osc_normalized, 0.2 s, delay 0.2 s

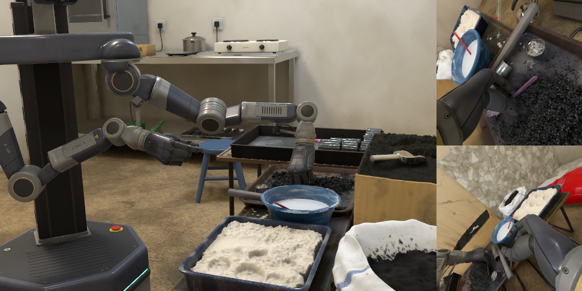R 342 341 205, 11 97 -22, 99 -13 -7, 14, tips 15 27 125, 15 67 125, 7 43 74, -10 40 66, -21 39 60. L 361 683 32, -1 27 -96, -55 80 23, 0, tips 15 -38 124, 24 -52 126, 6 -53 125, -10 -42 56, -22 -41 51. Camera 1610 -148 538, -89 39 -24, 41 91 -3

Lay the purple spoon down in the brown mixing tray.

[0.000, 0.000, 0.000, 0.000, 0.000, 0.000, 0.72, 0.000, 0.000, 0.000, 0.000, 0.000, 0.000, 0.000, 0.000, 0.000, 0.000, 0.000, 0.000, 0.000, 0.000, 0.000, 0.000, 0.000, 0.000, 0.000, 0.000, 0.000, 1.00, 0.000, 0.000, 0.000, 0.000, 0.000, 0.000, 0.000, 0.000, 0.000, 0.000, 0.000, 0.000, 0.000, 0.000, 0.000]
